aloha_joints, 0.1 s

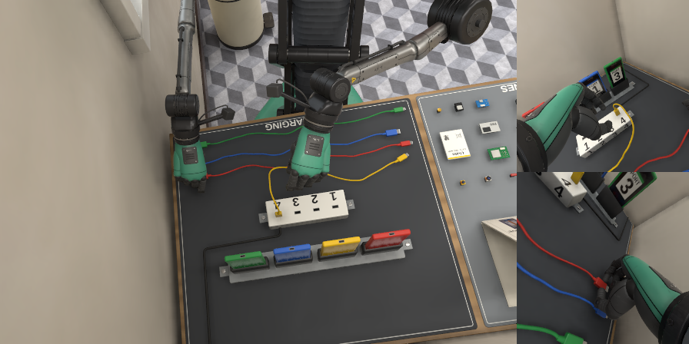R joints -9 19 -3 96 15 -47 -12, 426 -286 3, 4 -17 -99, 97 25 0, 4, tips 18 33 106, 18 59 108, 7 43 67, -10 40 59, -21 40 54. L joints 21 17 -52 104 -4 -63 65, 462 -45 151, 15 -30 -94, -99 -2 -15, 13, tips 15 -27 124, 15 -67 125, 7 -43 74, -10 -40 66, -22 -38 59. Torso joints 390. Base. Camera 771 2 1021, -34 -13 -93, -10 99 -10
[0.363, 0.299, -0.900, 1.813, -0.066, -1.104, 1.133, 0.14, 0.015, -0.027, 0.124, 0.015, -0.067, 0.125, 0.007, -0.043, 0.074, -0.010, -0.040, 0.066, -0.022, -0.038, 0.059, -0.156, 0.329, -0.058, 1.676, 0.266, -0.818, -0.205, 0.04, 0.018, 0.033, 0.106, 0.018, 0.059, 0.108, 0.007, 0.043, 0.067, -0.010, 0.040, 0.059, -0.021, 0.040, 0.054, 0.390, 0.000, 0.000, 0.000]

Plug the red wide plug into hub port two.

[0.338, 0.356, -0.912, 1.869, -0.073, -1.041, 1.110, 0.14, 0.015, -0.027, 0.124, 0.015, -0.066, 0.125, 0.007, -0.044, 0.074, -0.010, -0.040, 0.066, -0.021, -0.038, 0.059, -0.146, 0.348, -0.070, 1.745, 0.333, -0.918, -0.210, 0.00, 0.018, 0.036, 0.104, 0.019, 0.055, 0.106, 0.007, 0.043, 0.065, -0.010, 0.041, 0.057, -0.021, 0.041, 0.052, 0.390, 0.000, 0.000, 0.000]
